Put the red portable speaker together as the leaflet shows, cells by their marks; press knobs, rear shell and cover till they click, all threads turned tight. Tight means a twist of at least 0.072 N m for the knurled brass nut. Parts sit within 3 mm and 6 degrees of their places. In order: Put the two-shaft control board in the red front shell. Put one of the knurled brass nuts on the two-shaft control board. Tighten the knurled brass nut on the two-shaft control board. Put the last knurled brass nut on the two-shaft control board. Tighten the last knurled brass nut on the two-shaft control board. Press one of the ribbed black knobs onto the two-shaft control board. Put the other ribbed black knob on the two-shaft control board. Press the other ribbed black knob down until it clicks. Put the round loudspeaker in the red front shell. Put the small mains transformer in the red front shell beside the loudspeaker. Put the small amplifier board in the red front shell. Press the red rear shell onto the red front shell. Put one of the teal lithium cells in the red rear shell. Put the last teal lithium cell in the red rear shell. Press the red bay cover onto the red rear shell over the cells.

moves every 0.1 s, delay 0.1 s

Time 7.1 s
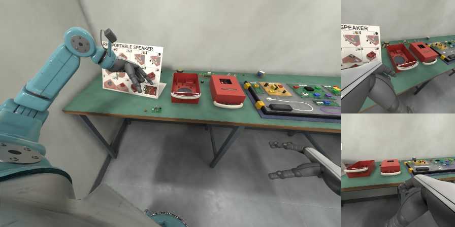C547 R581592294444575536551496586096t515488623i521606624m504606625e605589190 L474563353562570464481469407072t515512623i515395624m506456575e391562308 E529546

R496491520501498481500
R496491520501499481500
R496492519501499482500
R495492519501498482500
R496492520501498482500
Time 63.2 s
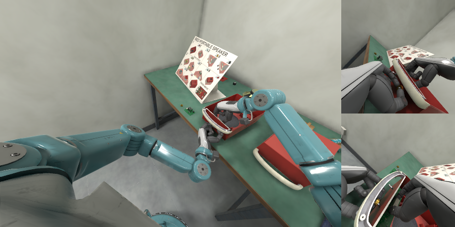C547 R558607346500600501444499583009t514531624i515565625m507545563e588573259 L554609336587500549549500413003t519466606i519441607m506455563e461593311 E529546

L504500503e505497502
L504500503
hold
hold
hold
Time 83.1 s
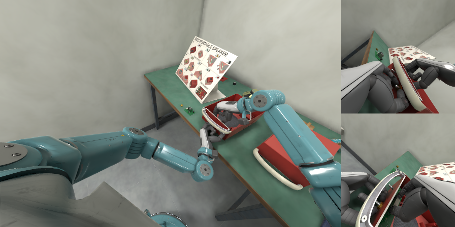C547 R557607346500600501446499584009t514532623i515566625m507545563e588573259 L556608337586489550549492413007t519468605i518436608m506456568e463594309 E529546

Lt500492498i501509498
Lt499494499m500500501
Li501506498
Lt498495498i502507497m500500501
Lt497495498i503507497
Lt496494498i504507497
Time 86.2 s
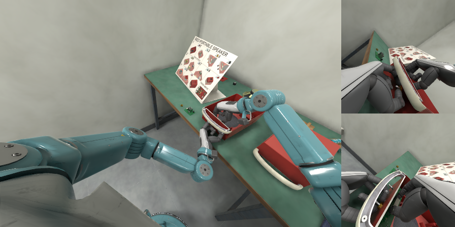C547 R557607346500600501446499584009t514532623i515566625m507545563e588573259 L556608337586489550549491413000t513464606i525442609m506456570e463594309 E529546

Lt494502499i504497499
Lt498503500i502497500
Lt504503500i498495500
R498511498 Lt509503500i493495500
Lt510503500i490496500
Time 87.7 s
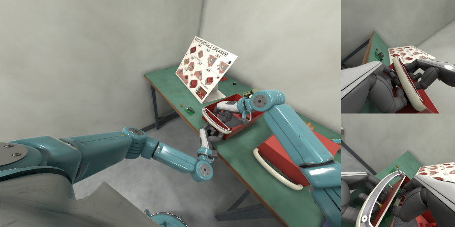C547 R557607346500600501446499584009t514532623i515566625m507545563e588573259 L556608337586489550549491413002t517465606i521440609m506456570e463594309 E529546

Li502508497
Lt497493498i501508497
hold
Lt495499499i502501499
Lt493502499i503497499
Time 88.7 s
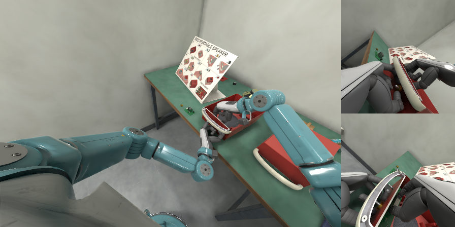C547 R557607346500600501446499584009t514532623i515566625m507545563e588573259 L556608337586489550549491413005t512467605i525438608m506456570e463594308 E529546

Lt506499500i495502500
Lt502496499i499506499
Lt500493498i500509498
Lt499494498i501508498
Lt498494498
Lt498494498i502506498
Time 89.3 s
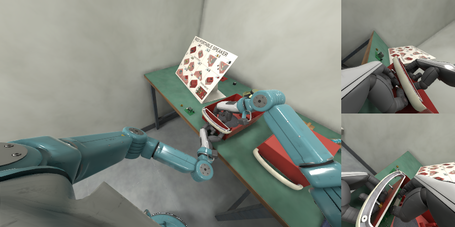C547 R557607346500600501446499584009t514532623i515566625m507545563e588573259 L556608337586489550549492413003t519466605i518440608m506456570e463594309 E529546

Lt497494498i503507497
Lt496494498i503507497
Lt495493498i503508497
Li502508497
Lt497493498i502508497
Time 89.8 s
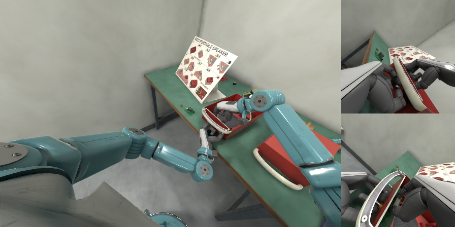C547 R557607346500600501446499584009t514532623i515566625m507545563e588573259 L556608337586489550549491413000t515464606i523441609m506456570e463594309 E529546

Lt497493498
Lt495499499i502502499
Lt494501499i503499499
Lt494502499i503498499
Lt499503500i501496500
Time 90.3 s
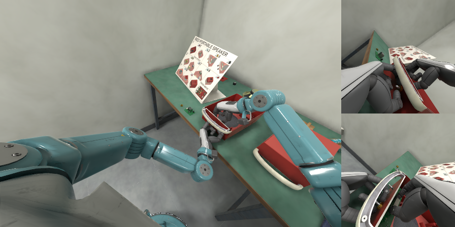C547 R557607346500600501446499584009t514532623i515566625m507545563e588573259 L556609337586489550549491413000t509464605i527442608m506456570e463594308 E529546

Lt505503500i497495500
Lt510503500i492495500
Lt511502500i491496500
L500501501i493500500
Lt503497499i497504499
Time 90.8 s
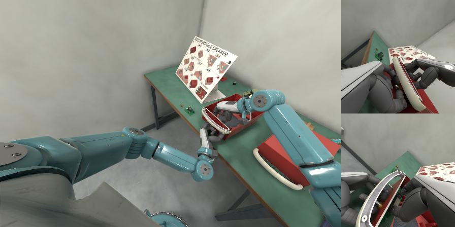C547 R557607346500600501446499584009t514532623i515566625m507545563e588573259 L556608337586489550549491413006t518468605i520436608m506456570e463594308 E529546

Lt500494499i500508499
Lt500493498i501509498
Lt498495499
Li502507497
Lt497494498
Lt497494498i503507497
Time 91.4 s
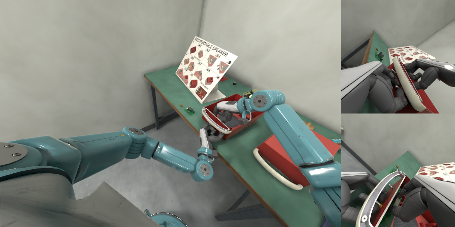C547 R557607346500600501446499584009t514532623i515566625m507545563e588573259 L556608337586489550549492413002t519465606i519440609m506456570e463594309 E529546

Lt496494498i503507497
Lt495493498i503508497
Li503508497
Lt497492498
Li500508497
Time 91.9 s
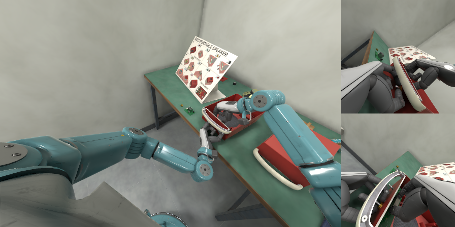C547 R557607346500600501446499584009t514532623i515566625m507545563e588573259 L556608337586489550549491413000t514464606i525442609m506456570e463594309 E529546

Lt494500500i502500500
R498512498 Lt493502500i503497500
Lt495503499
Lt502503500i499495500
Lt508503500i494495500
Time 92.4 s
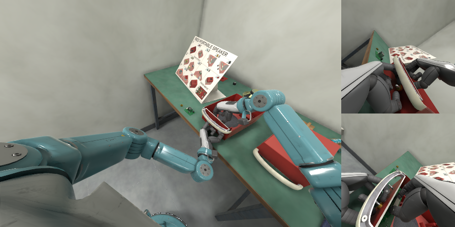C547 R557607346500600501446499584009t514532623i515566625m507545563e588573259 L556609337586489550549491413001t507465605i528441608m506456570e463594308 E529546

Lt511503500i490495500
Lt509502500i492498500
Lt505499499i496502499
Lt502495499i500507499
Lt500493498i501509498
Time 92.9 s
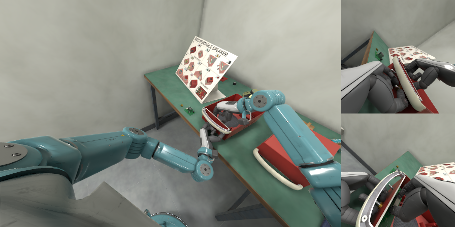C547 R557607346500600501446499584009t514532623i515566625m507545563e588573259 L556608337586489550549492413005t519467605i518438608m506456570e463594309 E529546

Lt499494498
Lt498495498
Lt498494498i502507497
Lt497494498i503507497
Lt496494498i503507497
Lt496493498i503508497
Lt496493498i502508497
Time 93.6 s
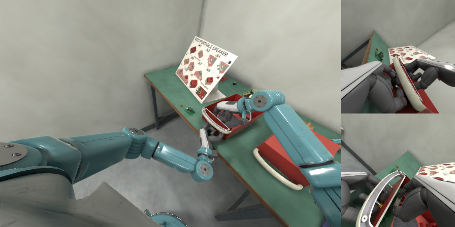C547 R557607346500600501446499584009t514532623i515566625m507545563e588573259 L556608337586489550549491413001t516465606i522440609m506456570e463594309 E529546

Lt497493498
Lt497493498i500508497
Lt495499499i502502499
Lt494502499i504499499
Li503497499
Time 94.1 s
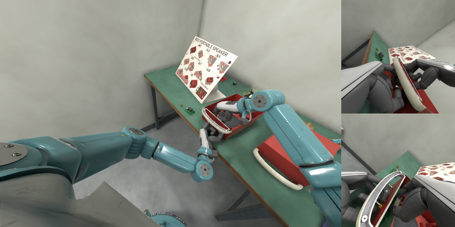C547 R557607346500600501446499584009t514532623i515566625m507545563e588573259 L556608337586489550549491413000t512463606i526443609m506456570e463594309 E529546

Lt499503500i500496500
R498511498 Lt505503500i495495500
Lt510503500i492495500
Lt510502500i491497500
Lt507500500i495501500
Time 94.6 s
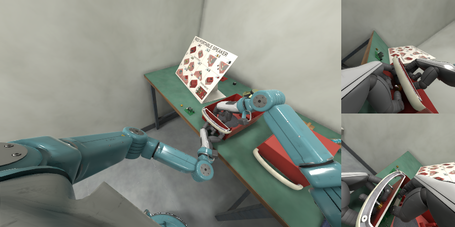C547 R557607346500600501446499584009t514532623i515566625m507545563e588573259 L556608337586489550549491413005t513467605i523437608m506456570e463594308 E529546

Lt503497499i498505499
Lt501493499i501508499
Lt499493498i501508498
hold
Lt498495498
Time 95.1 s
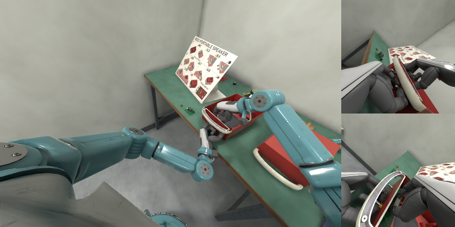C547 R557607346500600501446499584009t514532623i515566625m507545563e588573259 L556608337586489550549492413003t519465605i519440608m506456570e463594309 E529546

Lt498495498i502507497
Lt497494498
Lt496494498i503507497
hold
Lt496493498i502508497
Li501508497
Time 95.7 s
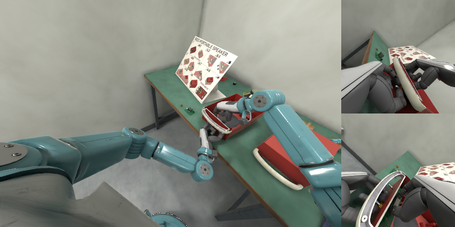C547 R557607346500600501446499584009t514532623i515566625m507545563e588573259 L556608337586489550549491413001t516465605i522440609m506456570e463594309 E529546

Lt496499500i502502499
Lt496501500i503499499
Lt496502499i503497499
Lt498503500i501496500
Lt502503500i497496500
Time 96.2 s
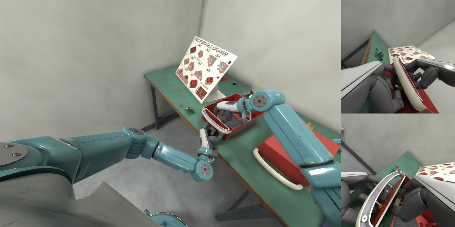C547 R557607346500600501446499584009t514532623i515566625m507545563e588573259 L556608337586489550549492413002t511465605i526440608m506456570e463594308 E529546

Lt507502500i494497500
Lt508502500i492498500
Lt507500500i495500500
Lt503498499i497504499
Lt501494499i500508499
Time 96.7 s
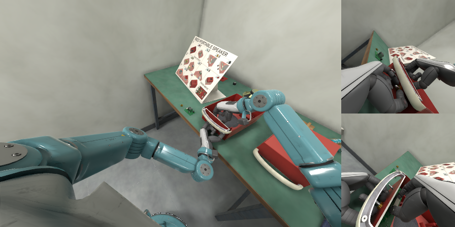C547 R557607346500600501446499584009t514532623i515566625m507545563e588573259 L556608337586489550549492413007t518468605i519436608m506456570e463594309 E529546

Lt500493498i501509498
Lt499494499
hold
Lt498495498
Li502507497
Lt498495498
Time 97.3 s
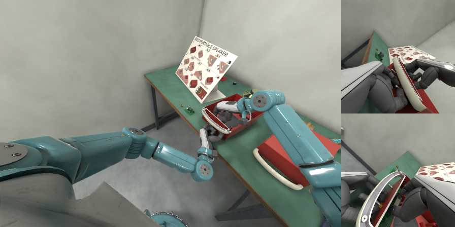C547 R557607346500600501446499584009t514532623i515566625m507545563e588573259 L556608337586489550549492413002t519465606i518440609m506456570e463594309 E529546

Lt498495498i502507497
Li502507497
hold
Lt497494498
Lt497501499i501500499
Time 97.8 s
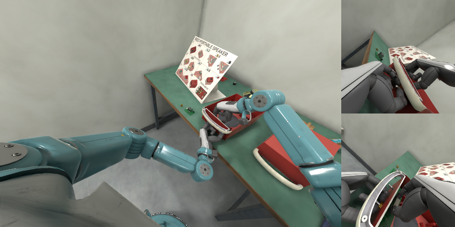C547 R557607346500600501446499584009t514532623i515566625m507545563e588573259 L556608337586489550549491413002t518465606i521440609m506456570e463594309 E529546

Lt497502499i502497499
Lt498503500i501496499
Lt500502500i499497500
Lt502502500i497498500
Lt504501500i496499500
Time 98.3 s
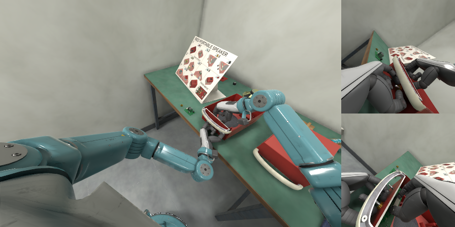C547 R557607346500600501446499584009t514532623i515566625m507545563e588573259 L556608337586489550549492413006t515467605i521437608m506456570e463594308 E529546

Li497500500
Lt502498500i498503500
Lt501496499i500506499
Lt500493499i501509499
Lt499494499i501508498
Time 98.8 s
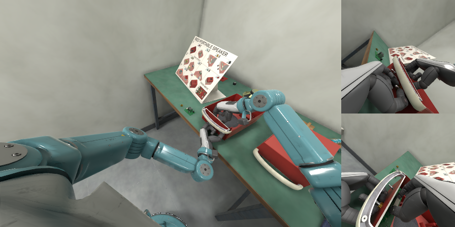C547 R557607346500600501446499584009t514532623i515566625m507545563e588573259 L556608337586489550549492413003t519466605i518439608m506456570e463594308 E529546

hold
hold
Lt499495498
Li502507497
Lt498495498
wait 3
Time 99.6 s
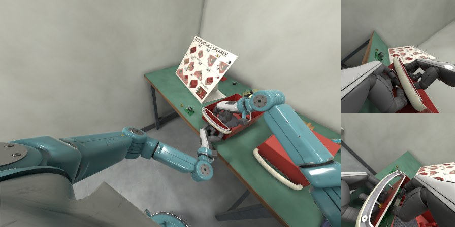C547 R557607346500600501446499584009t514532623i515566625m507545563e588573259 L556608337586489550549491413002t519465606i519440609m506456570e463594309 E529546

Lt499495498i501506497
Lt499498498i501502498
Lt498502499i501498499
Lt498503499i501496499
Lt499503500
Li499498500
Lt501501500
hold
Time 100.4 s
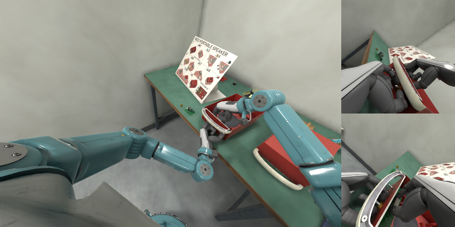C547 R557607346500600501446499584009t514532623i515566625m507545563e588573259 L556608337586489550549492413007t517468605i520436608m506456570e463594309 E529546

Lt500501500
Lt500502502i499499500m500500503
Lt500502502m500500504
Lt500499501i499502500
Lt500496500i500505500
Lt500495500
Li500505500
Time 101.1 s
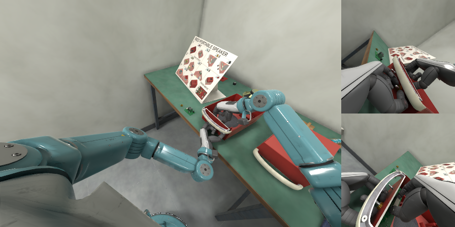C547 R557607346500600501446499584009t514532623i515566625m507545563e588573259 L556608337586489550549492413006t518468606i518438608m506456574e463594308 E529546

Lt500499500i500499500
Lt501494497i501508496m500500499
Lt502485490i503517489m500500497
Lt503477484i505524483
Lt503479485i505522484m500500497
Lt502481488i503521487m500500497
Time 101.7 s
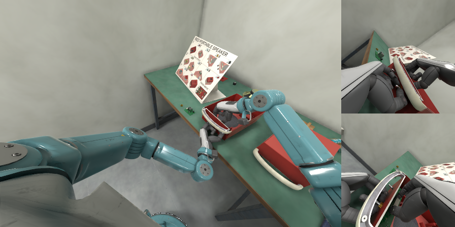C547 R557607346500600501446499584009t514532623i515566625m507545563e588573259 L556609337586489550549492413002t518465606i519440608m506456571e463594308 E529546

Lt502484491i503517490m500500497
Lt501487492i503515491m500500497
Lt502484490i504517489m500500497
Lt502482488i504520487m500500497
Lt503479486i505522485m500500497
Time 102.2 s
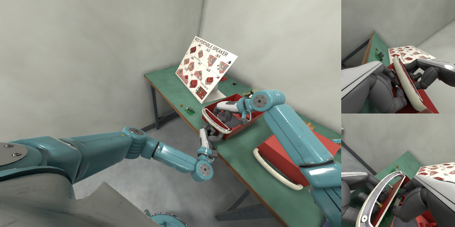C547 R557607346500600501446499584009t514532623i515566625m507545563e588573259 L556608337586489550549492413002t518465606i518440608m506456567e463594308 E529546

Lt503477484i505523483m500500497
Lt503476483i505524482
Lm500499498
L500500501
hold
Lt503477484i505524483
Lt502481487i504521486m500499499
Lt502485490i504517489m500499498
Lt501488493i502514492
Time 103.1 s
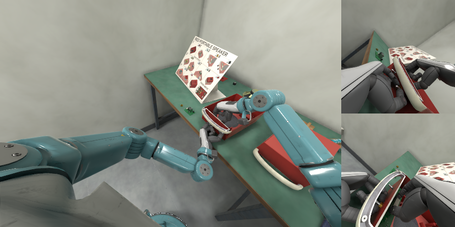C547 R557607346500600501446499584009t514532623i515566625m507545563e588573259 L556608337586489550549492413003t518465606i518440608m506454562e463594309 E529546

hold
Li503514492m500501501
Lt501489494i503513493
hold
hold
Lt501486492i501515491
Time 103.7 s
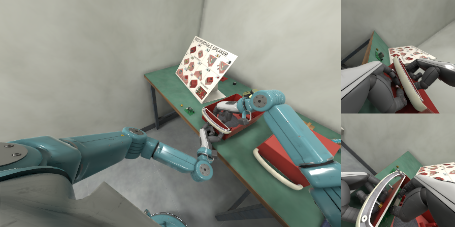C547 R557607346500600501446499584009t514532623i515566625m507545563e588573259 L555609337586489550549491413002t518465606i521441609m506455562e463594308 E529546

Lt501484490i501517489
hold
Lt502487492i502515491
L501501501501500501500t502484490i503517489
L501501501502500502500t503481488i504519487
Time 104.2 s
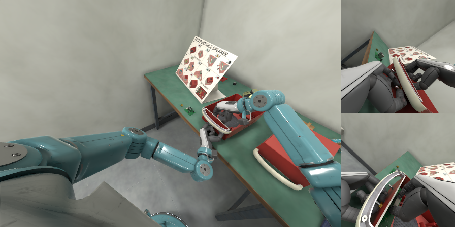C547 R557607346500600501446499584009t514532623i515566625m507545563e588573259 L555608337586489550549492413003t517465606i518441608m506455562e463594309 E529546

L501501500503500502500t503479486i505521485
L501501500503500502500t503477484i505523483
L501501501503500502500t503476483i506524481
L501501501503500502500
L501501500503500502500
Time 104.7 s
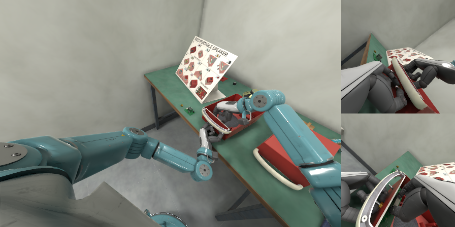C547 R557607346500600501446499584009t514532623i515566625m507545563e588573259 L556608337586489550550499413002t518465606i518441608m506455562e463594308 E529546

L501501500503500502500
L501501501503500502500
L501501501504500502500
L501500501504499502500
L501500501503499502500
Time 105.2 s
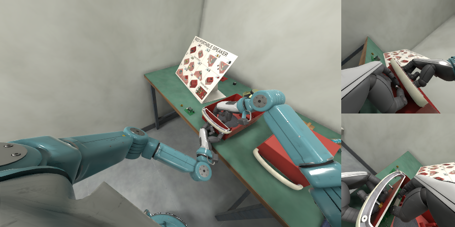C547 R557607346500600501446499584009t514532623i515566625m507545563e588573259 L556608337586489549550506414002t519465606i518441608m506455562e464594308 E529546

L501500501503500502500
L501500501503500502500
L501500501503500502500
L501500501503499502500
L500500501504499502500
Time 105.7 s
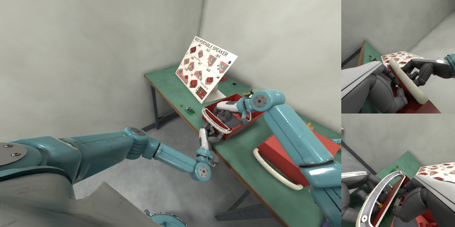C547 R557607346500600501446499584009t514532623i515566625m507545563e588573259 L555608337586489549550513415002t520465606i518441608m506455562e464594308 E529546

L500500501504500502500
L501500501503500502500
L501500501503499502500
L501500501503499502500
L500500501503500502500
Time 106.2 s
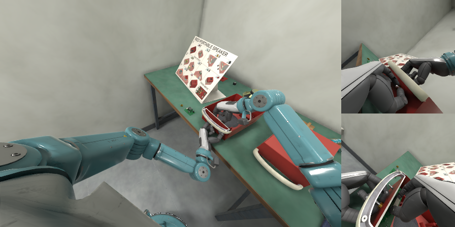C547 R557607346500600501446499584009t514532623i515566625m507545563e588573259 L555609337586489550551520416002t520465606i518441608m506455562e465594308 E529546

hold
L501500501501500501500
L501500501501499501500
hold
L501500501501500501500t500477483
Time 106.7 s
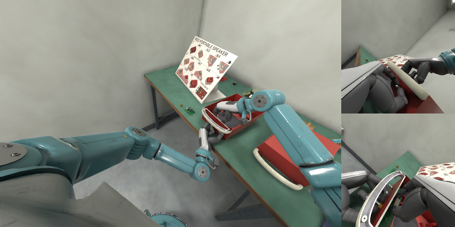C547 R557607346500600501446499584009t514532623i515566625m507545563e588573259 L555609337586489550551523417002t520465606i518441608m506455562e465594308 E529546

L500500501502500501500
hold
hold
L501500501501500501500
hold
L501500501501500501500
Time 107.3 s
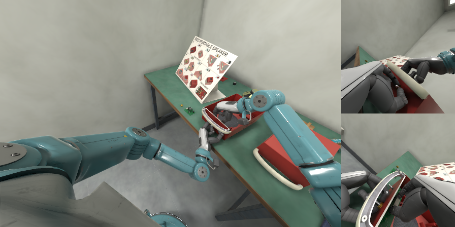C547 R557607346500600501446499584009t514532623i515566625m507545563e588573259 L555609337586489549550526417002t520465606i518441608m506455562e465594308 E529546

L500500501502499501500t499477483i506525480
hold
L501500501501500501500
L501500501501500501500
hold
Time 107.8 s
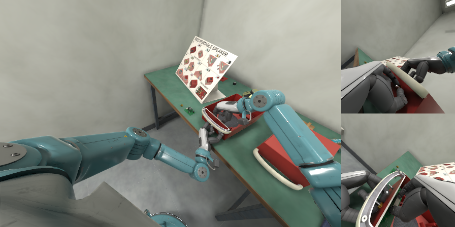C547 R557607346500600501446499584009t514532623i515566625m507545563e588573259 L555608337586489549550528418002t519465606i518441608m506455562e466594308 E529546

L501500501501500501500
hold
hold
Lt498486492i503516490
Lt500499499i500502499
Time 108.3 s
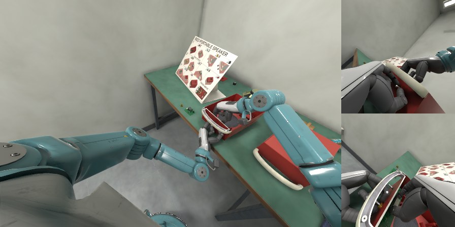C547 R557607346500600501446499584009t514532623i515566625m507545563e588573259 L555608337586489549550530419002t519465606i518441608m506455562e465594308 E529546

Lt500501500i499499500
Lt500502500i499498500
Lt500503500i499497500
L500501501t500503501i499497500
Lt499508502i499491500m500501504
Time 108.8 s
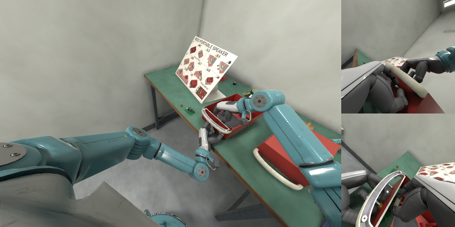C547 R557607346500600501446499584009t514532623i515566625m507545563e588573259 L556608337586489549550530419005t519467606i518439608m506455562e466594308 E529546

Lt498510501i498488499m500501506
Lt498511501i499489498
Lt498509501i499493499m500500506
Lt498506500m500500506
Lt499499500i500500501m500500506
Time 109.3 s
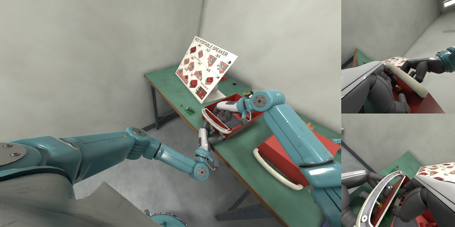C547 R557607346500600501446499584009t514532623i515566625m507545563e588573259 L555608337586489549550530419021t517478607i517427607m506456568e465594308 E529546

Lt500494499i500504499m500500501
Lt501493499i501506499m500500497
hold
Lm500500497
Lt500498500m500500497
